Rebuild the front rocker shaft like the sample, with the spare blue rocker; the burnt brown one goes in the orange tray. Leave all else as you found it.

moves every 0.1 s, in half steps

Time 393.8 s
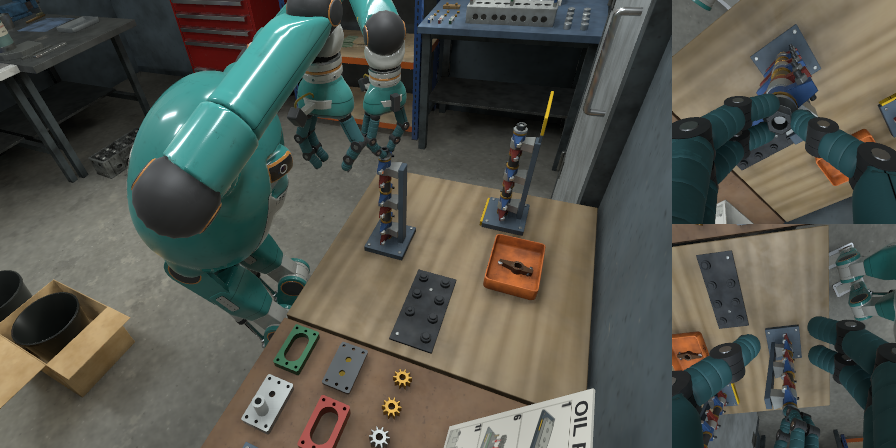C542 R489599397500600500414500550033t500474645i512525647m488525647e447569342 L514622442500600500593500538008t500513645i512488646m488486647e499555514

L500500497500608500500t500491496i500507497m500509497
L500500497500608500500t500490496i500508497m500510497
L500500497499608501500e518524502
L499500499499606501500
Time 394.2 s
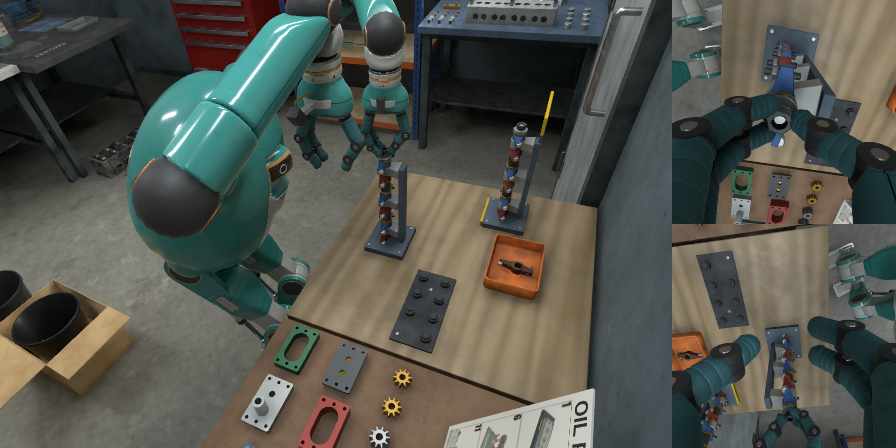C542 R488599397500600500414500550033t500474645i512525647m488525647e447569342 L514622441500600501591500458007t500512645i512489646m488487647e504562515

L497500497499606499500
L497500497499608499500
L497500500499608501500
L497500500499608501500e508514503
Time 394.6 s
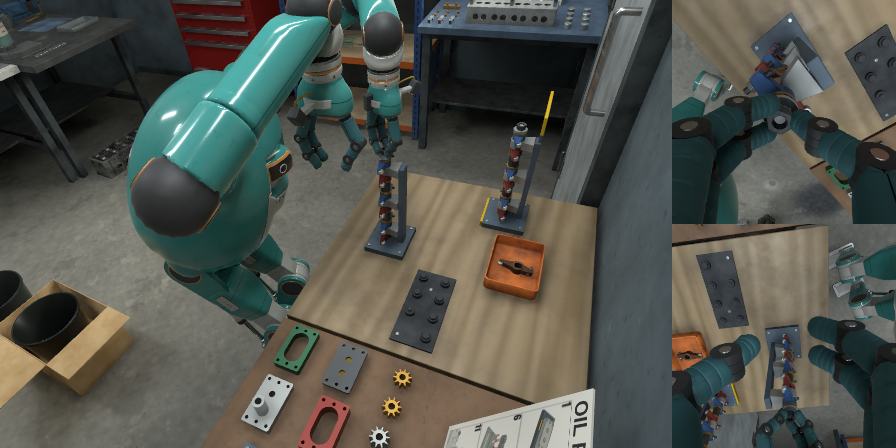C542 R488599397500600500414500550033t500474645i512525647m488525647e447568342 L514622441500600500532500405007t500512645i512489646m488488647e508568515

L497500500500608500500
L496500501499606499500
L496500501499606501500e511520503
L497500503500608500500
